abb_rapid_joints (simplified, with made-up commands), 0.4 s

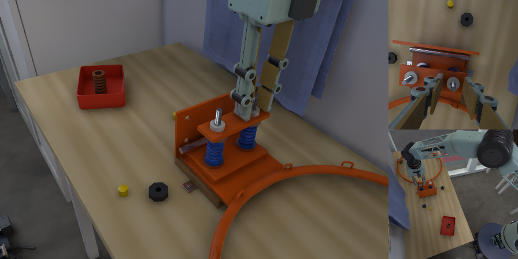R joints -49 58 63 0 59 49, 689 756 149, 0 0 -100, 1 100 0, 42. Torso joints 160. Camera 1007 358 465, -61 50 -62, 60 80 5
MoveAbsJ [-48.9,58.4,62.6,0.0,59.0,49.1], v10, fine, tool0;
g_MoveTo 41.6;
Set_torso [160.0];

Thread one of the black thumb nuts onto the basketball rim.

MoveAbsJ [-48.9,57.4,62.2,0.1,60.4,49.2], v10, fine, tool0;
g_MoveTo 47.7;
